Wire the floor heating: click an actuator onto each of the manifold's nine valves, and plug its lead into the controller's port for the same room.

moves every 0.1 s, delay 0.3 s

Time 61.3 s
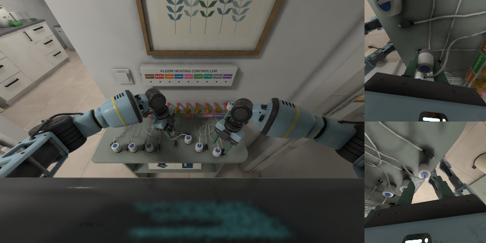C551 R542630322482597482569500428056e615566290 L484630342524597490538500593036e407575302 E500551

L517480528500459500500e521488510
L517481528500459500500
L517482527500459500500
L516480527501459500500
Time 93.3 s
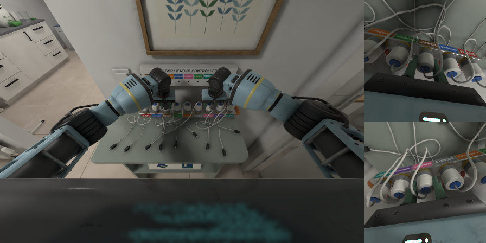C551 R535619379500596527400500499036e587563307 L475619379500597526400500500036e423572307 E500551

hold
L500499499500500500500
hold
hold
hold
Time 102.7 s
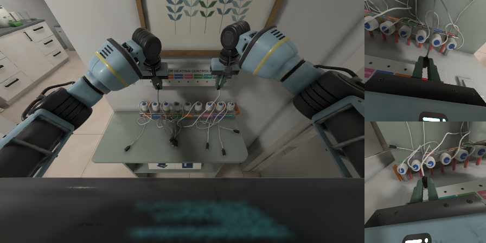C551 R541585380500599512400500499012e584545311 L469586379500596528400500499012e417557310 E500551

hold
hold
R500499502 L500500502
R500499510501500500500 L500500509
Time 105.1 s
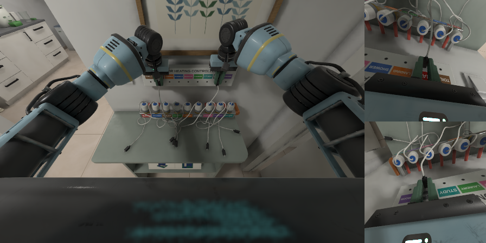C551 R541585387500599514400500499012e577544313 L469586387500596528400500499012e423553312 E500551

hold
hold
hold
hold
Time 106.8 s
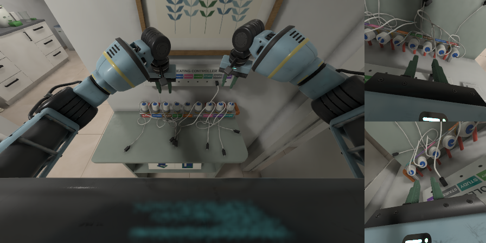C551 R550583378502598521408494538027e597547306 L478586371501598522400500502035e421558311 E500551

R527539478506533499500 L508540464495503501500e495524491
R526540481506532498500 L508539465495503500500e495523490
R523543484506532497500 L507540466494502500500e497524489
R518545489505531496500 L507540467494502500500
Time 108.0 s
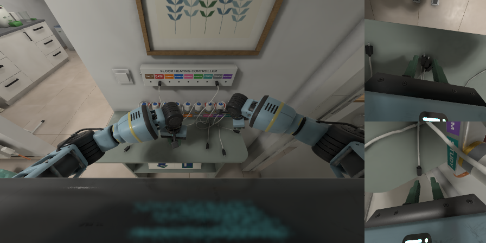C551 R578634358542589518511475596027e607573294 L489636330500600501401500511035e418588298 E500551

R501513499501499502500 L501509500499498501478
R502526498501498503500 L502518500499496501500
R502529497501498502500 L503520499500496500500
R500523499501498501472 L501517500500497500500
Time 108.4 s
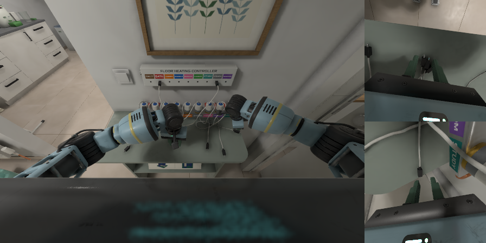C551 R577635358542589518511475596027e607573294 L489637330500600501401500511035e418589298 E500551

R499513499 L500515500500498500500
L500513501
R501504500 L501509500
L501504500500500500486
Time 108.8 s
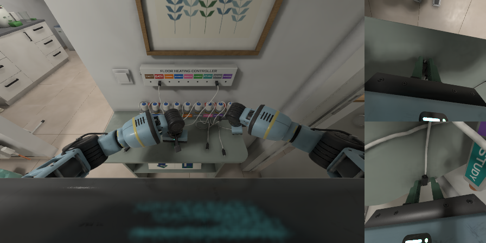C551 R578646358539590521509474596020e607578291 L489645330500600499400500505013e420592296 E500551

hold
L500500501
hold
R502503500
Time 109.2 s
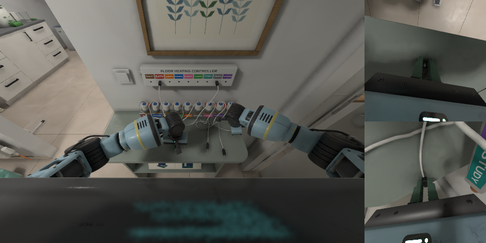C550 R578646358539590521509474596012e607578291 L490649330500600500400500504011e421593295 E500551

R502491498499498500500
R501477495499494500500e513486498 L501500500
R494461492498484501500 L504500494500498500500
R486454488496475501500 L508499487500495500500
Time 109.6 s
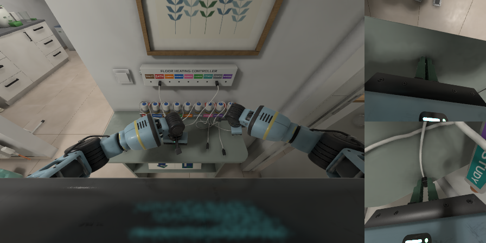C550 R578646358539590521509474596012e607578291 L490649330500600500400500505003e420593295 E500551

R478453493495470500500 L514499486500492500500
R471455500495469499500 L518500488500490500500
R466457505495469499500e495478513 L519501490500489500500e515503499
R464459508495469499500e491477515 L517500492500490500518
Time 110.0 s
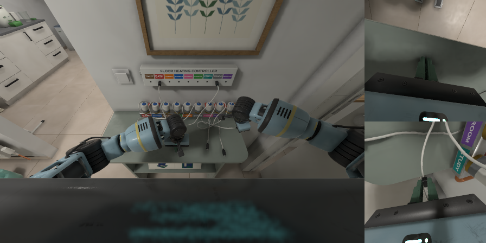C550 R574629353531591528481478596012e614571289 L492648326500600500400500499003e421594294 E500551

R463460509495469498500 L510499495500494500500
R462463509495470498500
R458466511496469497500
R456469515497469496500 L500498501
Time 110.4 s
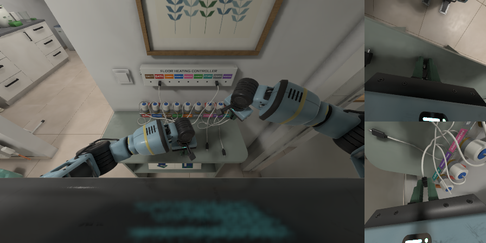C551 R559610356518593533438485577012e613561294 L500649322499600500401499484019e427596294 E500551

R459471522497469496500 L500487501
R464473528497469496500 L499476501500502500514
R473477532498471496500e471481516 L494476505500507500500
R482482533499475496500e475483512 L488483509500514500500
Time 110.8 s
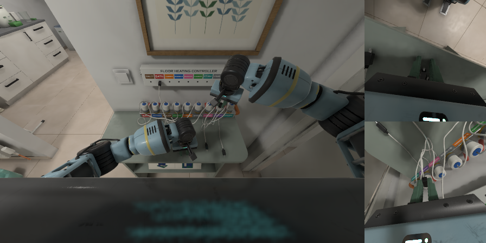C551 R543597360509594533412492546012e603554302 L500648322499600500401499484021e428596294 E500551

R491490528500484498500 L480491516500523500500
R497495521 L473495521499531500500
R500500512500498500500 L469498524499535500500
R500500505 L470498524500535500500
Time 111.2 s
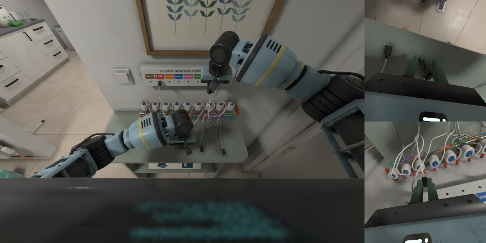C551 R530587373501595531400499505012e590546309 L497639324499600500400499495035e425592296 E500551

L474498521500530500500
L480498516500523500500
L488499509500514500500
L495500504500506500500
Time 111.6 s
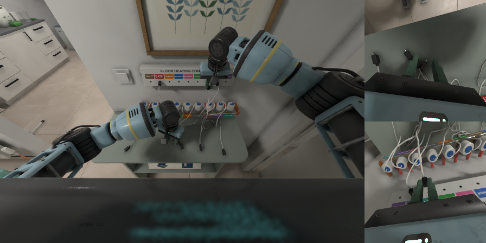C551 R529585380499595532400499499012e586545311 L483637335499600500413499548035e416585299 E500551

R500500500 L499500501500502500500
hold
hold
R500499510504500499500 L506508499500495500478
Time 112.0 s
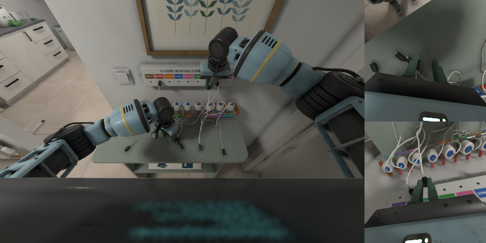C551 R529585380499595532400500499012e586545311 L479637339499600500423500563035e412582300 E500551

R500499519506500499500 L513516499500491499500
R500500519504501500500 L513519499500491499500
R500500516 L510518500500493500500
R500499517502500500500 L506516500500495500500e507504499
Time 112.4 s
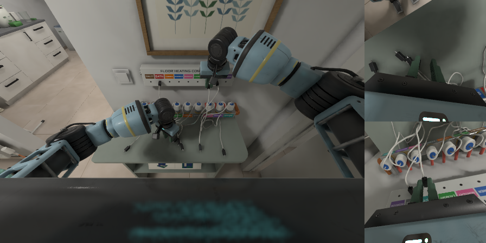C550 R529585383500594535400500499012e585545311 L481639339500600500420500560020e413583300 E500551

R501501519 L502515501
R501501514 L501510501
L500507501500500500500
L500503504
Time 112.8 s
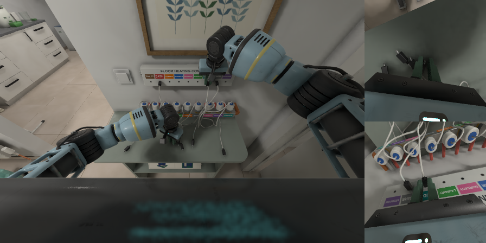C550 R529585388500594535400500500012e581545313 L484647339500600500415500552013e417587300 E500551

hold
R501502514 L500501503500500500486
hold
L500502503
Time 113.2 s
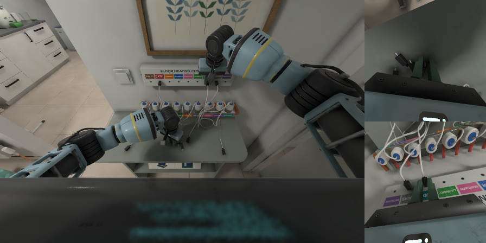C550 R529585389500594534400501500012e579545314 L484649339500600500414500552013e418588300 E500551

hold
hold
hold
L499502502
L493502496
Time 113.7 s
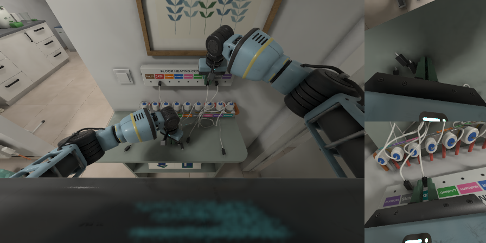C550 R529585389500594534400501500012e579545314 L484648339500600501414500552003e418588300 E500551

L486501488499499500500
L482501485499498500500
L482501486499497500500
L482501486499497500500
L481502486499498500500
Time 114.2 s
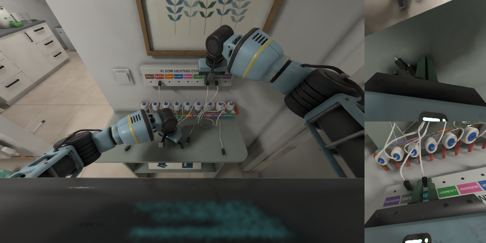C550 R529585389500594534400501500012e579545314 L482648337500600501414500552003e413588298 E500551

L481502487499498500500
L484501489500497500518
L491502494
L497502500
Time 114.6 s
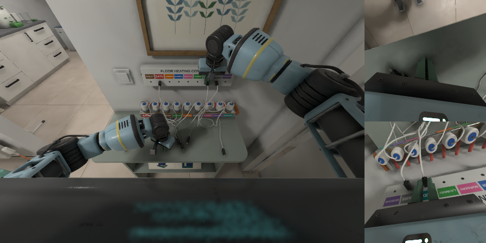C550 R529585389500594534400501500012e579545314 L473648328500600500412500548003e404589293 E500551

hold
hold
hold
L500499503
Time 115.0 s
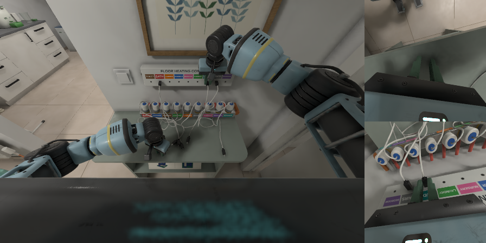C550 R529585389501594534400501500012e579545314 L469648324500600501411500546021e399590290 E500551

L499486503
L498472504499500500514
L493469504
L489473503e489485504
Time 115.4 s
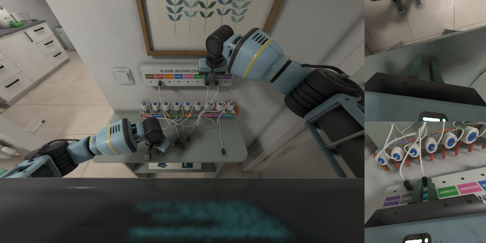C550 R529585389501594534400501500012e579545314 L469648324500600501411500546021e399590290 E500551

L491484503
L496493504
hold
hold
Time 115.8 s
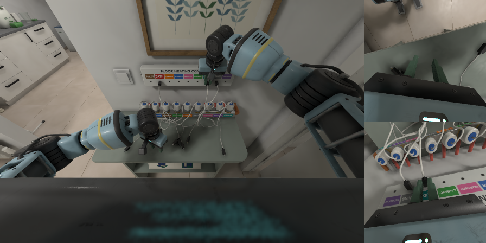C550 R529585389501594534400501500012e579545314 L466635324500600500411500546035e395584292 E500551

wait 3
L499503505
L499504506
hold
L500502504
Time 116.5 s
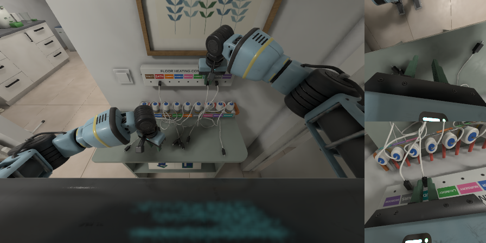C550 R529585389501594534400501500012e579545314 L465633324500600500411500546035e394583292 E500551

hold
hold
R500501507
R500500500
R500500499
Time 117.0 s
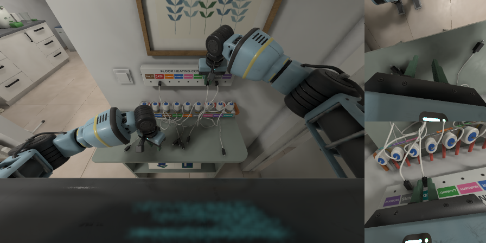C550 R529585389501594534400501500012e579545314 L465633324500600500411500546035e394583292 E500551

hold
hold
hold
R500500499500500500515 L494486507502494499514
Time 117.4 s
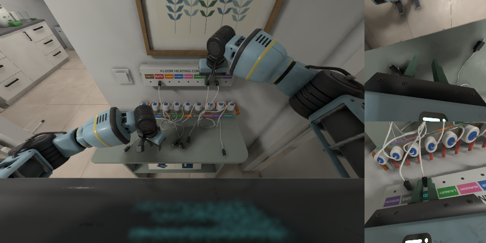C551 R529585387500593537400500500012e582545311 L465633324500600500411500546035e394583291 E500551

L488472514505488498500
L483462518506484498500
R499499499 L481459520506482498500
R499489495500499500500 L481456522507481498500
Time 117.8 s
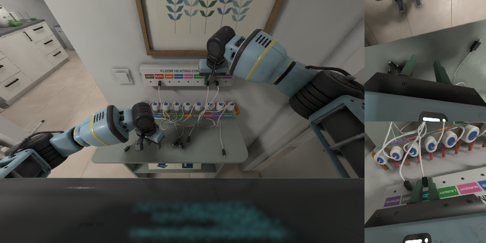C551 R529585387500593537400500500022e582545312 L463629326501600502408500540049e393582291 E500551

R499479490500497500500e507487498 L481457522508482499500
R497482487499490500500 L483462518507484500500
R492494485498480500506 L486471513505487500500e493480504
R486509481497470499500 L493485508502493500500e495485503
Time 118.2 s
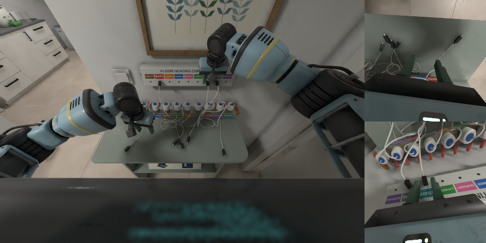C551 R529581385500593537400500498027e582545311 L455611335502599513401501514049e388575291 E500551

R482518478497463499500 L498495504
R479524475497459499500
R479528474497458498500 L500501499
R479529475497459498500
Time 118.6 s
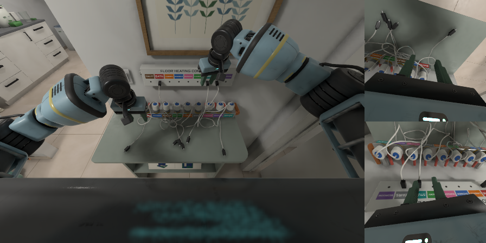C551 R524581378488594533407501464033e587543310 L450600340500598520400500498049e385567292 E500551

R479530475498459498500
R481532475498459497500e492513501
R483532475499459497500e489511502
R484532475499458497500
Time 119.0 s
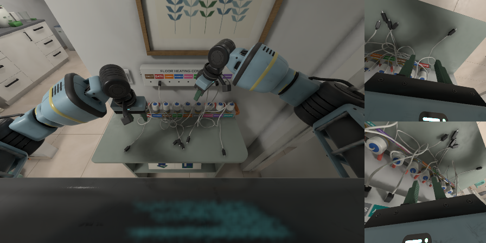C551 R515593367475595516447500415033e588551310 L450600340500598520400500499049e385567292 E500551

R487534475500458497500
R492538476501459496500
R496539478501459496500
R499539482501458497500
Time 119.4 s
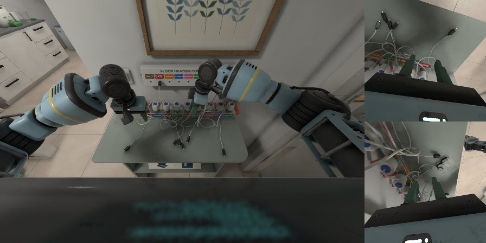C551 R508605357474597500499500400033e583557310 L450600340500598520400500499049e385567292 E500551

R501538486502460498500e489512500
R502535490502467499500e491510500
R501528495502476499500
R501517498501487499500
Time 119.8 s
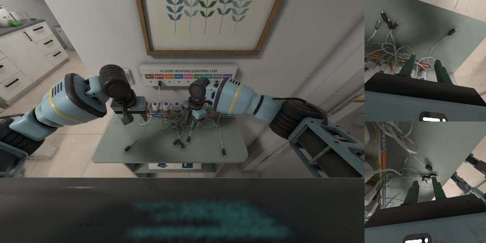C551 R506625347485598487565500424033e578564310 L450600340500598520400500499049e385567292 E500551

R500508499
R500503501
hold
R500500500
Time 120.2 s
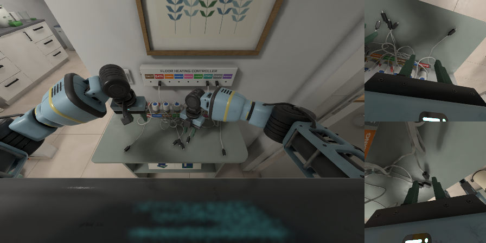C551 R507635344491599485585500447033e574568309 L450600340500598520400500499049e385567292 E500551

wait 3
L500500499
L500499498
L500498497
hold
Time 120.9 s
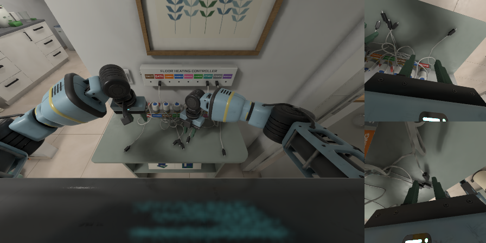C551 R507636344491599485584500446033e574569309 L450600340500598520400500499049e385567292 E500551

L500500500
hold
hold
R500510497509500494500
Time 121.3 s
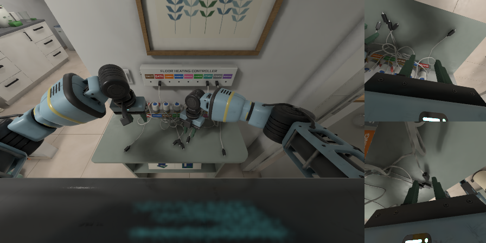C551 R507635344491599485584500446033e574568309 L450600339500598520400500499049e385567292 E500551

R499520494516501490500
R498523494514501492500
R499521497508501495467
R500514499
hold
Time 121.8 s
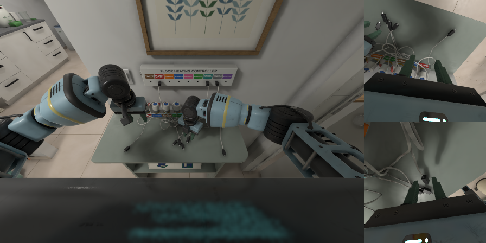C551 R506641343500600500584500446033e574569309 L450600339500598519400500499049e385567292 E500551

hold
R500498500
R500488500500503500500
R500476501499507501500
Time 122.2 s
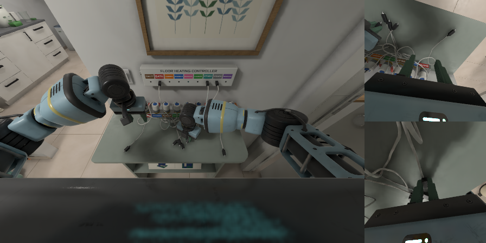C551 R506646342503600505584500445013e572571308 L450600339500598520400500499049e385567292 E500551

R499471502497517502500
R498470504496528504500e503488503
R497469508496534505500
R497469511496537506500
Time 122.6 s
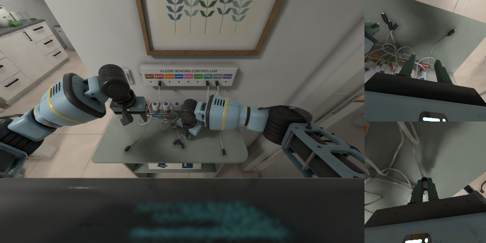C551 R506639343502600503578500438013e573569309 L450600339500598520400500499049e385567292 E500551

R498471514496538507500
R499471516498538507500
R498471516499538507500
R498472516500538507500e508491501
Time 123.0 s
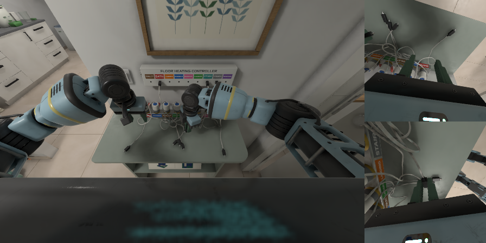C551 R505625347494600498536500407013e575565310 L450600339500598519400500499049e385567292 E500551

R498472518501539508500e508490501
R499472519502539507500
R499472519504538506500
R499472519505538506500
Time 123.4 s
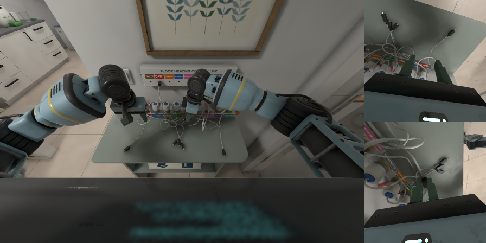C551 R504612354483598504478500402013e578562310 L450600339500598519400500499049e385567292 E500551

R501472520505538506500
R502473520506539505500
R502475521507539504500e490486505
R502476521507537503500
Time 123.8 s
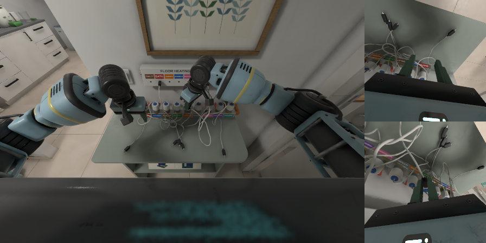C551 R504600363480596521428500431013e580558311 L450600339500598520400500499049e385567292 E500551

R502481520506531501500
R502488519504524500500
R501494519503515500500
R501498517
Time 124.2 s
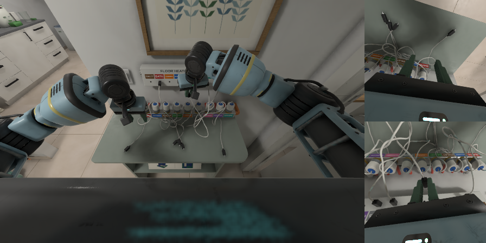C551 R505589372492592539402500480013e576553312 L450600339500598520400500499049e385567292 E500551

R501500510501501500500
R500500504
hold
hold
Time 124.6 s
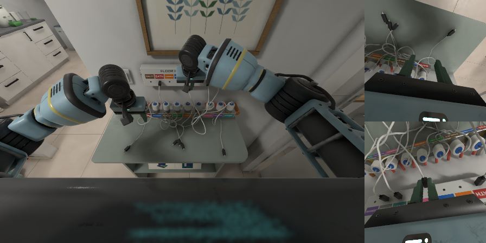C551 R506587379500590543400500499013e569550314 L450600339500598519400500499049e385567292 E500551

hold
hold
R500500500
hold
